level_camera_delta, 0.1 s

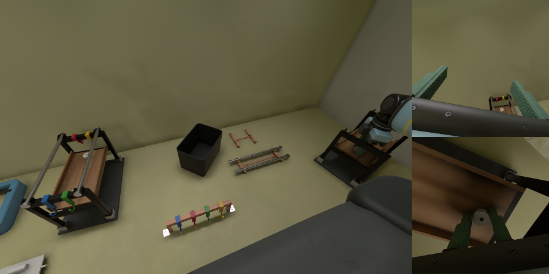R 632 503 450, 0 100 0, -40 0 -92, 33. L -488 21 86, -23 7 97, 91 37 19, 110. Base. Head -20 44. Camera 639, 0 70 72, 100 0 0

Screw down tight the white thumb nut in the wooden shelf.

R500500500500449500500 L500500500 B500500500
